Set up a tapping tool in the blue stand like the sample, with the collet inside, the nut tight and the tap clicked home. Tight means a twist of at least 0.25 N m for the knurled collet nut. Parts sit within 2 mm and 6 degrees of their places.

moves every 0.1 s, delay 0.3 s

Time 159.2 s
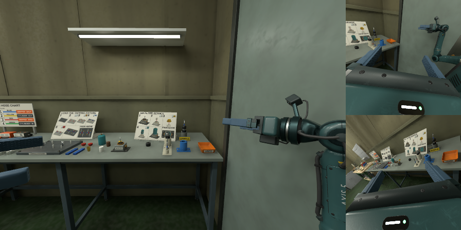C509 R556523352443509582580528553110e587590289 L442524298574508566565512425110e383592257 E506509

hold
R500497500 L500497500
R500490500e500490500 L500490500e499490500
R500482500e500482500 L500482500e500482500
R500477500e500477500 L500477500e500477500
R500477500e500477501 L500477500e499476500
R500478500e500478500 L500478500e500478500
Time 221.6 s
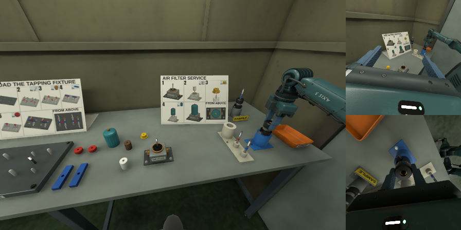C533 R612582356500600499466499406042e620545284 L435515293567508574573512433110e381584246 E500533

R500500500500519500500
R500500500500505500500
hold
hold
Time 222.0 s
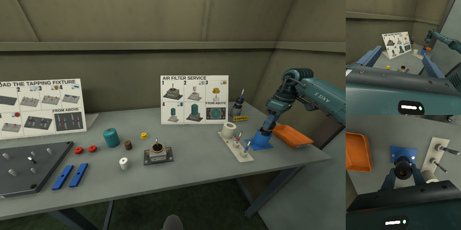C533 R612583356500600499412499453042e620545284 L435515293567508574573512433110e381584246 E500533

R500500500500500500514
R500500500500500500510
hold
hold
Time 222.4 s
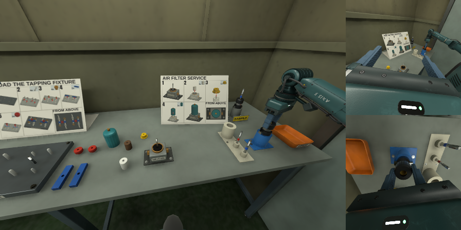C533 R612583356500600499410500457042e620545284 L435515293567508574573512433110e381584246 E500533

R500500500501489500500
R500500500501469500500
R500500500500454500500
R500500500500448500500e501496499
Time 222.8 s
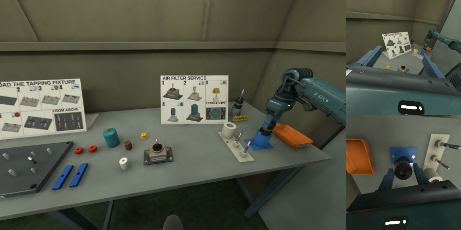C533 R612583356500600499410500457052e620545284 L435515293567508574573512433110e381584246 E500533

R500500500500446500500
R501500500500446500500
R500500500500445501500
R500500500500445501500
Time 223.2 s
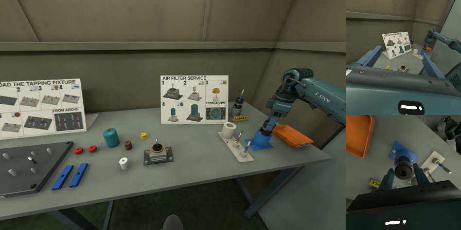C533 R611582356500600499450499414052e620545284 L435515293567508574573512433110e381583246 E500533

R500500500501446500500
R500500500501446500500
R500500500501445500500
R500500500501445500500
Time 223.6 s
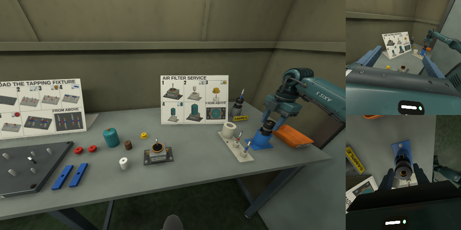C533 R612582356499600499529499404052e620544284 L435515293567508574573512433110e381583246 E500533

R500500500500446500500
R500500500500446500500
R500500500501446500500
R500500500501445500500
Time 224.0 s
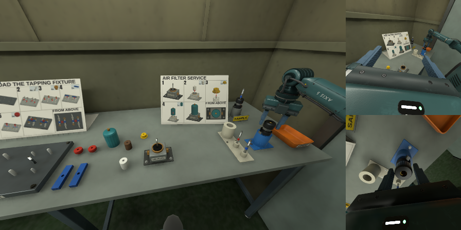C533 R612582356500600500590500456052e621543283 L435515293567508574573512433110e381583246 E500533

R500500500500445500500
R500500500500446500500
R500500500500447500500e502496499
R500500500501448500500
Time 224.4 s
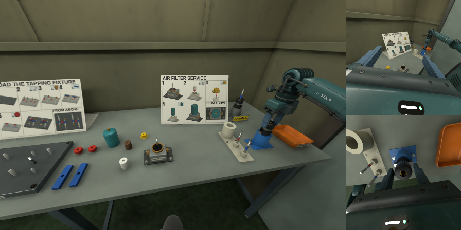C533 R612582356500600500594500535052e621543283 L435515293567508574573512433110e381583246 E500533

R500500500501461501500
R501500500500482500500
hold
hold
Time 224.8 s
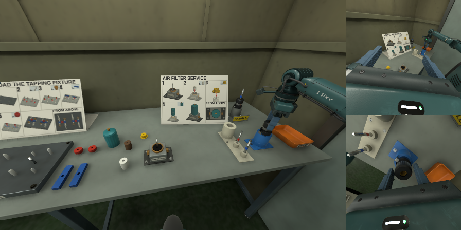C533 R611582356500600500541500591052e621542283 L435515293567508574573512433110e381584246 E500533

R500500500500500500500
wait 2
R500500500500500500460
R500500500500500500460
R500500500500500500460
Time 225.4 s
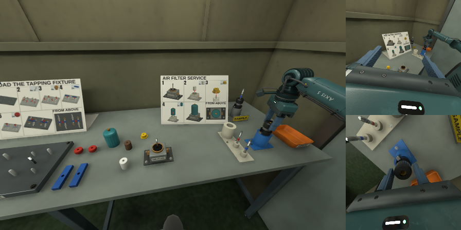C533 R612582356500600500526500597052e621542283 L435515293567508574573512433110e381584246 E500533

R500501500500500500490
R500501500500510500490
R500501500499528500490
R500501500499543500500
